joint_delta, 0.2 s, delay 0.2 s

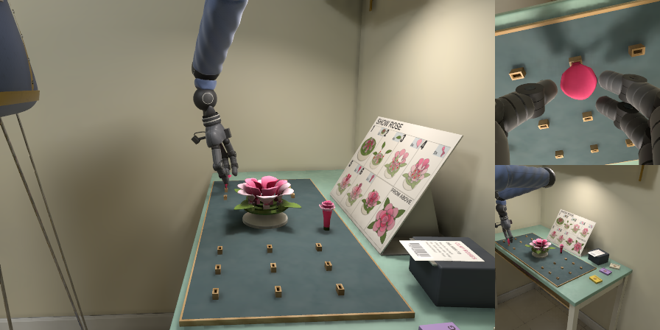R joints 87 0 -115 93 -69 -19 123, 696 166 876, 24 -4 -97, 49 87 8, 43, tips 0 -33 177, 15 32 178, -15 32 178. Torso joints 849. Base. Camera 435 -926 1174, 28 93 -23, 96 -29 -2

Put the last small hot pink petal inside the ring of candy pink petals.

R498501499499502498498490t500506500i500495500m500494500 B500500500
